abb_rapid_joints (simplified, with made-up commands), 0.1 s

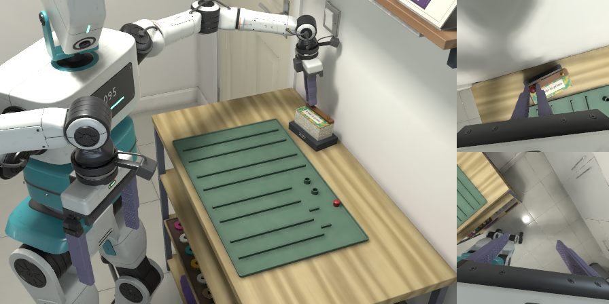R joints -12 127 32 104 -51 95 -150, 372 -347 405, 0 0 -100, 0 -100 0, 128. L joints 51 80 -54 61 -96 75 -163, 418 690 112, 13 9 -99, 61 -79 1, 17. Torso joints 391. Base. Camera 837 -898 1149, -32 72 -61, 91 41 0
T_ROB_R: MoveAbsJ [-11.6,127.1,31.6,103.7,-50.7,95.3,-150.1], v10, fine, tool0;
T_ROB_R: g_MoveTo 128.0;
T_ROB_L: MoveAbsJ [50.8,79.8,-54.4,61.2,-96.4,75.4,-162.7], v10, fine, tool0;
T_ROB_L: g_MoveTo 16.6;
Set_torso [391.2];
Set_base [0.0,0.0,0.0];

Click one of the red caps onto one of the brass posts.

T_ROB_R: MoveAbsJ [-11.7,127.4,31.7,103.6,-50.6,95.2,-150.1], v20, fine, tool0;
T_ROB_L: MoveAbsJ [49.9,79.2,-54.7,60.2,-96.2,74.1,-163.0], v60, fine, tool0;
T_ROB_L: g_MoveTo 0.0;
Set_base [0.1,0.0,0.0];
